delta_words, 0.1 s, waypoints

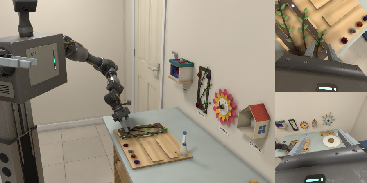R -310 165 720, 96 19 21, 24 -15 -96, 110. L -49 703 1358, 48 82 -31, -54 0 -84, 39. Base. Camera 770, 0 33 94, 100 0 0

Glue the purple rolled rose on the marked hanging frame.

R right 1 down 1 near 1 L right 4 up 7 near 20 tipaway 0 B500500499
